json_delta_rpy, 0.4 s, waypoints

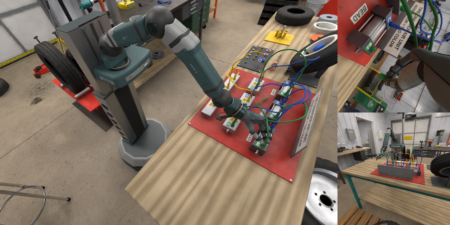R 838 -28 1006, 69 -59 -42, 61 79 -11, 3, tips 16 36 125, 23 56 126, 9 54 126. Base. Camera 713 -445 1570, -39 49 -78, 84 54 -8

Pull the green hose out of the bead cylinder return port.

{"arm": {"position": {"x": -20.7, "y": -60.6, "z": 20.0}, "rotation": {"roll": -8.7, "pitch": 0.6, "yaw": 0.1}, "grip": 0.00, "thumb": {"thumb_x": 2.4, "thumb_y": 28.2, "thumb_z": -12.3}, "index": {"index_x": -2.7, "index_y": -15.7, "index_z": -6.4}, "middle": {"middle_x": -4.1, "middle_y": -14.4, "middle_z": -7.9}}, "base": {"forward": 0.0, "left": 0.0, "turn_left": 0.1}}
